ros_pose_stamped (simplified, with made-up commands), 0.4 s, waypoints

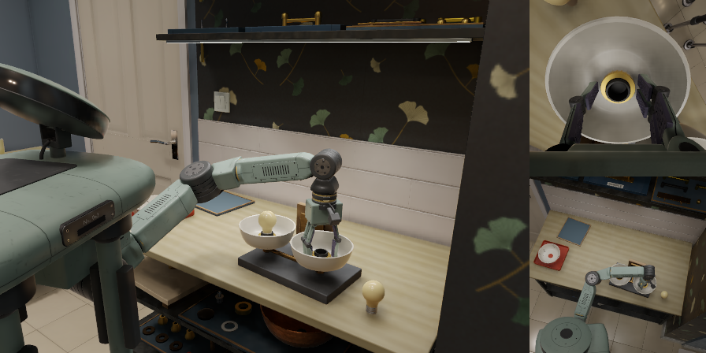R 508 -486 945, 1 0 -100, -47 88 0, 63. Base. Camera -504 -594 1455, 93 24 -29, 26 -97 1
pose: {position: {x: 0.5077, y: -0.4858, z: 0.9446}, orientation: {x: -0.242, y: 0.970, z: -0.002, w: 0.003}}
gripper: {position: 0.0627}
base: {forward: 0.0000, left: 0.0000, turn_left: 0.000}

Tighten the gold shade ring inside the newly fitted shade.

pose: {position: {x: 0.5077, y: -0.4854, z: 0.9448}, orientation: {x: -0.640, y: 0.768, z: -0.004, w: -0.001}}
gripper: {position: 0.0633}
base: {forward: -0.0002, left: 0.0002, turn_left: 0.000}
